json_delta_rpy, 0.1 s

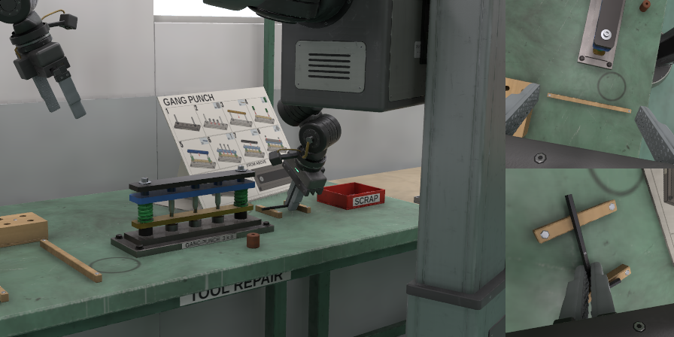R 417 -314 882, 46 -20 -86, 80 -34 50, 5. L 562 232 1144, -13 -39 -91, -95 32 0, 110. Base. Camera -500 1135 1293, 57 -80 -19, -81 -58 1

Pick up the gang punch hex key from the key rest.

{"right": {"position": {"x": 0.0, "y": 1.7, "z": 8.8}, "rotation": {"roll": 0.6, "pitch": 0.5, "yaw": -0.5}, "grip": 0.00}}
